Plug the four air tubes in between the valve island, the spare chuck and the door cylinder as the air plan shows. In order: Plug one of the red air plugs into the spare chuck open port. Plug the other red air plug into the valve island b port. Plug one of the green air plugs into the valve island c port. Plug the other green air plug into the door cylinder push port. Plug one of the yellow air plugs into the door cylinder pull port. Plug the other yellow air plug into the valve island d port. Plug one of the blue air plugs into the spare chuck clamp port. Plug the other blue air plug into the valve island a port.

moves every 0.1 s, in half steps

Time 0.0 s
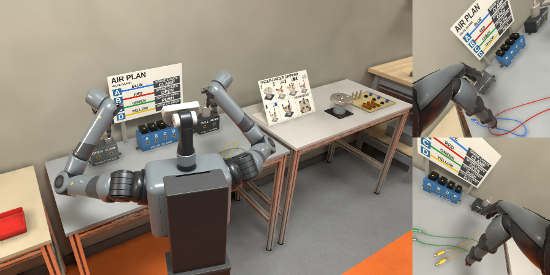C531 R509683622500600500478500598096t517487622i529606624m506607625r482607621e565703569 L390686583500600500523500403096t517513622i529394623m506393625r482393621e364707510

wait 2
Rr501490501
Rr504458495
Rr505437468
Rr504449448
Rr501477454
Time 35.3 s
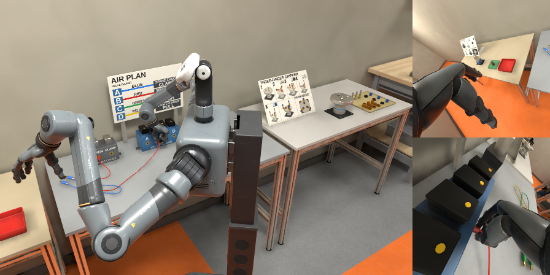C531 R432751659480598492588521543007t516534623i525558625m506557625r487542557e488647641 L373656458500600500599500489096t517513622i529394623m506393625r482393621e434677410

R489498513
R491500509
hold
hold
R491500509
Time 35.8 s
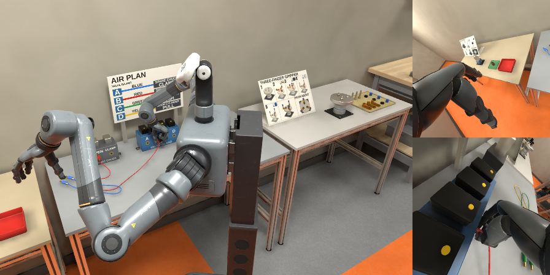C531 R431751660480598492588521543007t516535623i525559625m506557625r487542557e488648641 L373656457500600500599500489096t517513622i529394623m506393625r482393621e434677410

R487500513
R485498515
R481500517
R481498517
hold
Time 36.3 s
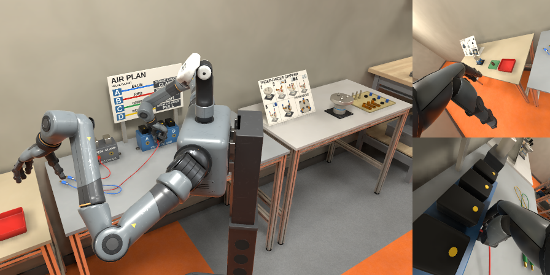C531 R430750661481598492588521543007t515535623i525559626m506557625r487542557e487649641 L374656457500600500599500489096t517513622i529394623m506393625r482393621e434677410

hold
R487500511
R494502506
R500502500 L496502504
R504502496
R506502494
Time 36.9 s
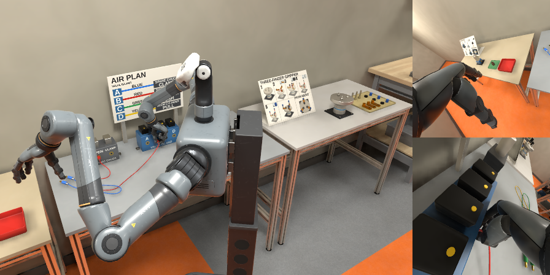C531 R431751661480598493588521543007t516535623i525559625m506557625r487542557e488648641 L373656458500600500599500490096t517513622i529394623m506393625r482393621e434677409

hold
R504500494
hold
L500500500
hold
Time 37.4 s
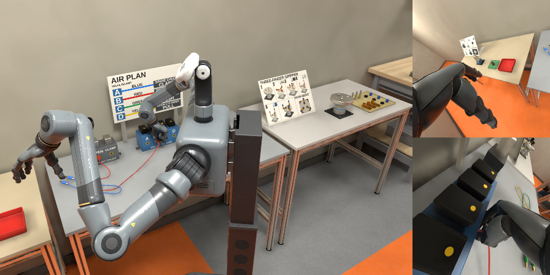C531 R431751661479598493587522543007t517535623i525559625m506557625r487542557e488647641 L373656458500600500599500490096t517513622i529394623m506393625r482393621e434677409

Lr500502500
Lr502520501
Lr504551488
Lr505562459
Lr503543450
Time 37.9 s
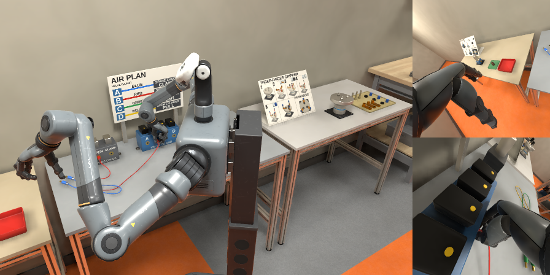C531 R431751661479598493587522543007t517535623i525559625m506557625r487542557e488647641 L373656458500600500599500489096t517513622i529394623m506393625r487454595e434677409

hold
Lr500502485
Lr500501494
Ri499483494m500488494r500501499 Lt500497501i500502501m500503500r500499495
R502500496t502518493i499490496m500494496r500500501 Lt500492502i499508501m500508500
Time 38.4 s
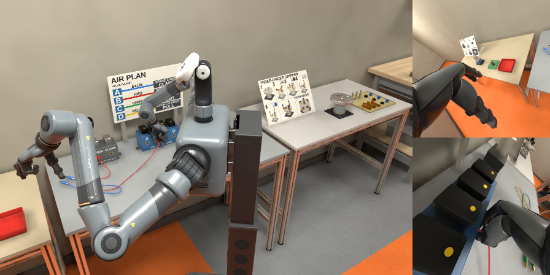C531 R431751661479598493587522543007t517535623i525559626m506557625r486542557e488647641 L373656458500600500599500489096t517512622i529395624m506395625r487460567e434677410

R500500498t501502498i500502498m500505498r500499505 Lt500488502i499511501m500512500
Rt500490500i501510499m500512500r500496507 Lt500489501i499512500m500512500
R500498500t500488500i501511499m500513500r500498507 Lt500489500i499511500m500512500
Rt500488501i501509500r500500505 Lt500491499i499512500m500512500
R500496500t500495500i500504500m500503500r500501503 Lt500490500i499512500m500512500
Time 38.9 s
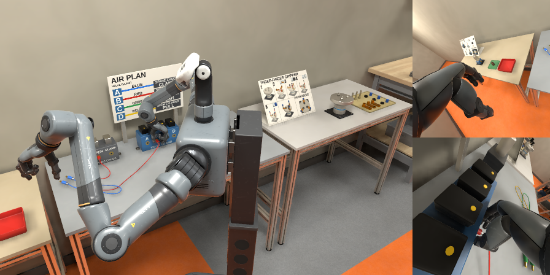C531 R431750661480598493588521543031t517523623i526570624m506570624r487540566e488648641 L373656458500600500599500489063t517494624i527415625m506414625r487459567e434677410

R506486494t500499500 Lt500489500i499512500m500512500
R511472487t500501500i500499500 Lt500488500i499512500m500512500
R518452475500498498500 L502498498t500490500i499512500m500512500
R524432468500494498500 Lt500491500i499505500m500511500
R527412462502484496500 Lt500490500i499506500m500505500
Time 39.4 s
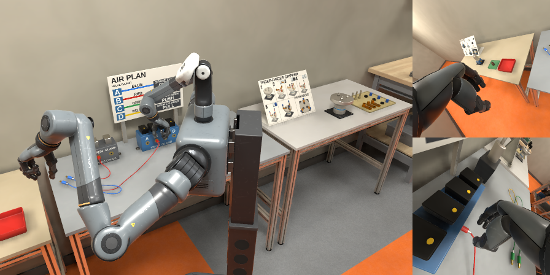C531 R435738655481598493586520546030t517523623i526570624m506570624r487540566e494641640 L373656458500600500599500489031t517479624i526431625m506432625r487459567e434677410

R525400456505474492500 Lt500498499i500503499m500502499
R521394455509464491500 Lt501486496i499511497m500508497r500500498
R517396457511458489500 Lt500497500i500501500m500502500r500501500
R513408459511454489500 Lt500490498i500503499m500503499r500500499
R509420461511456491500e537476483 Lt499504502i500496502m500497502r500500501
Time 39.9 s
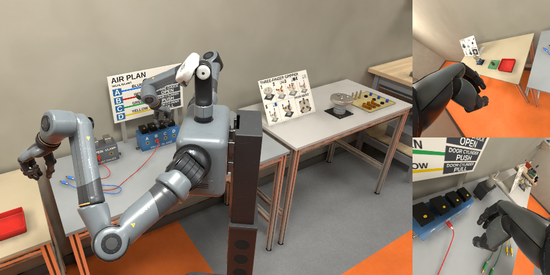C531 R440712644491600497565508575030t517523623i526570624m506570624r487540566e507627635 L373656458500600500599500489014t517468622i525437623m506437623r487460566e434677410

R509438465511462493500e535486487 Lt500498500i500501500m500501500
R508452471508468495500 Lt500504501i500498501m500498501
R510468475506476496500 Li500499500
R507480480504486496500
R505492488502494498500
